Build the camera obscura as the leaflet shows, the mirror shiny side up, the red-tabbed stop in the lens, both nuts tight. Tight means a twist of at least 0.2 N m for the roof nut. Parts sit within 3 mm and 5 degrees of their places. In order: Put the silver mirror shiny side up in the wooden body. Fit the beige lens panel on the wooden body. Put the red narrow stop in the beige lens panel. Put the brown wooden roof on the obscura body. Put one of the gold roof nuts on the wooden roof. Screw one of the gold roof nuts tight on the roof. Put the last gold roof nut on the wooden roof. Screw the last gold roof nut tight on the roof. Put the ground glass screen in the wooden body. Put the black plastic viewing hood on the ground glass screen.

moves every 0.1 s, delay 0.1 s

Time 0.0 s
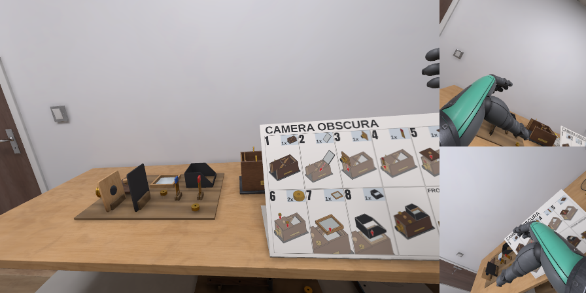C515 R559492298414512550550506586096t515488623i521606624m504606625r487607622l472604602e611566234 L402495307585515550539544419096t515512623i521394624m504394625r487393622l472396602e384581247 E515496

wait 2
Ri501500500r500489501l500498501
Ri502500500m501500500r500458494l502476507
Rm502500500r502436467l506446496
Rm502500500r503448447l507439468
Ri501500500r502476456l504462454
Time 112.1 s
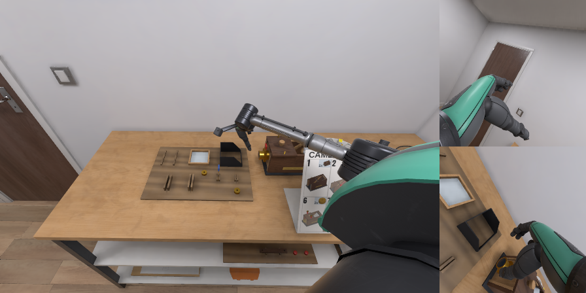C541 R524624402530595507476501597073t515503625i524592626m506592625r490540566l478539559e577569316 L354494254528515595584544469096t515512623i521394624m504394625r487393622l472396602e392578196 E470541

R454511488498500510500t500512500i500488500m500488500
R455514488498500510500t500510500i500488500m500488500
R455516488498500510500t500509500i500490500m500495500e478510500
R457520488498499510500t500502500i500495500m500495500
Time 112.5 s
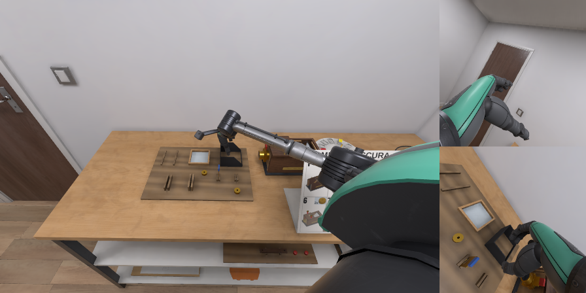C541 R503628396516599504475500597047t515516625i524579625m506577625r490540566l478539559e568575316 L354494254528515595584544469096t515512623i521394624m504394625r487393622l472396602e392578196 E470541

R460523489498499509500t500503500i500496500
R467528490498500507500
R476528493499500505500t500506499i500496499m500497499r500500498l501500499
R486524496500500503500t500501500i500499500m500499500r500500501l500500501
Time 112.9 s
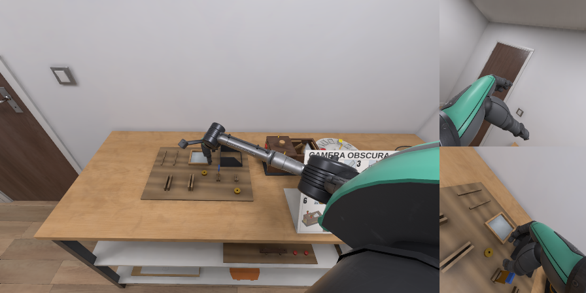C541 R485639392503600500475500597037t515520625i524572625m506572625r490540566l478539559e557580315 L354495254528515595584544469096t515512623i521394624m504394625r487393622l472396602e393578196 E470541

R494517498500500502500m500501500r500500501
R499509499t500499500i500501500r500500501
Ri500501500
hold
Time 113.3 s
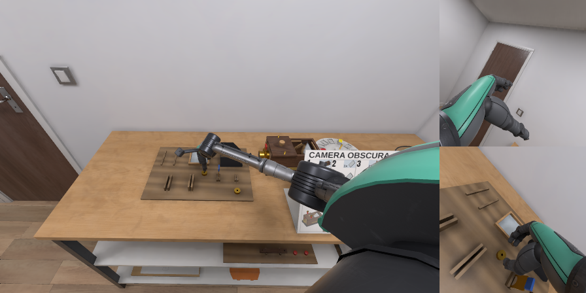C541 R481647390500600500474500597035t515522624i524571625m506572625r490540566l478539560e553582313 L354495254528515595584544469096t515512623i521394624m504394625r487393622l472396602e393578196 E470541

hold
R501507499
R501514498
R501517498
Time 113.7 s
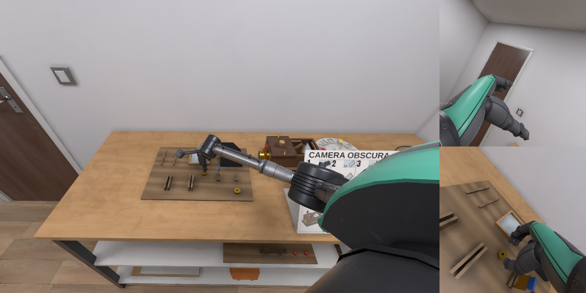C541 R481649390500600500475500597035t515522624i524572625m506572625r490540566l478539560e553583313 L354495254528515595584544469096t515512623i521394624m504394625r487393622l472396602e393578196 E470541

R501517499
R500517499
R500514499
R500507500
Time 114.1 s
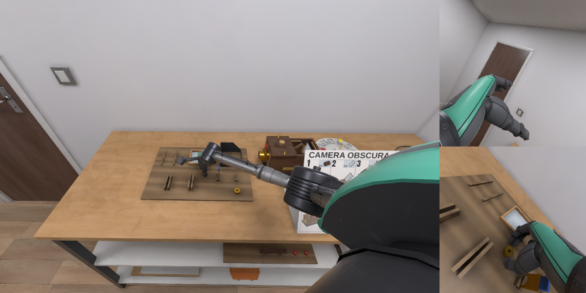C541 R481656390500600500474500597035t515522624i524572625m506572625r490540566l478539560e550585312 L354495254528515595584544469096t515512623i521394624m504394625r487393622l472396602e393578196 E470541

R500502500
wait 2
Rt500505500i500495500m500495500
hold
Ri500495500m500495500
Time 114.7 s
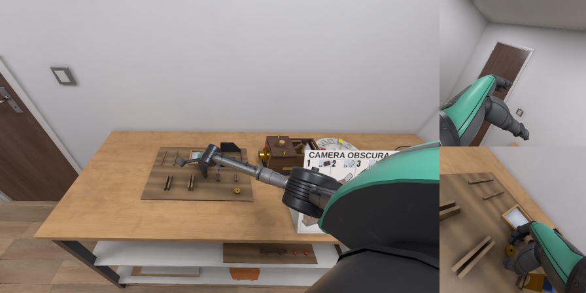C541 R481657390500600500475500597030t515524624i524570625m506570625r490540566l478539560e550585311 L354495254528515595584544469096t515512623i521394624m504394625r487393622l472396602e393578196 E470541

Rt500504500i500495500m500495500
Rt500504500i500495500m500495500
Ri500495500m500495500
Rt500499500i500495500m501500500
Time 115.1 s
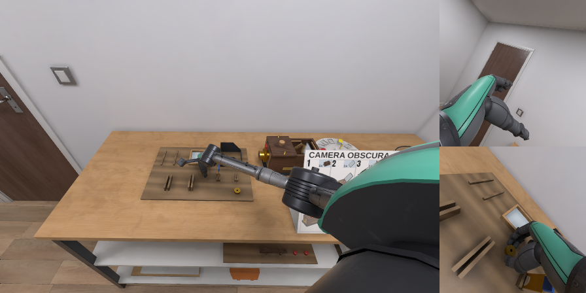C541 R481657390500600500475500597021t515528624i524564625m506565625r490540566l478539560e550585311 L354495254528515595584544469096t515512623i521394624m504394625r487393622l472396602e393578196 E470541

Rt500502499i500499499m500499499
Rt500507498i499498499m500497499r500500499l501500499
Rt501512497i499497499m500495498r500500497l501500497
Rt501509498i499497499m500496499
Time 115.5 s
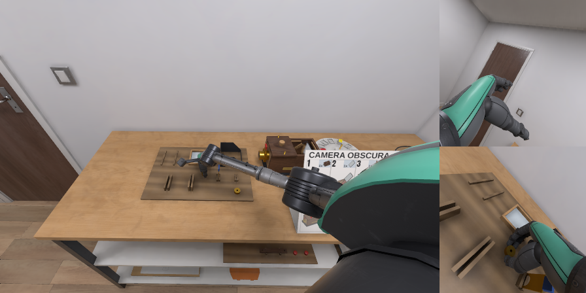C541 R481657390500600500475500597020t515528624i524562625m506564625r490540566l478539560e550585311 L354495254528515595584544469096t515512623i521394624m504394625r487393622l472396602e393578196 E470541

Rr500500497
Ri499496499r500500497l501500498
Rl501500498
Rr500500497l501500498
